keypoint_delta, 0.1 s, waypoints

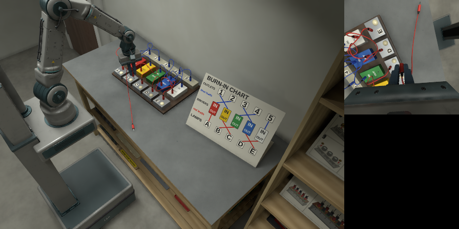R -220 975 1152, 4 100 -8, -90 0 -43, 11. Base. Camera 1164, -1 75 66, 100 1 0

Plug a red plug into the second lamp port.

R501501529468498546488498556 B500500499
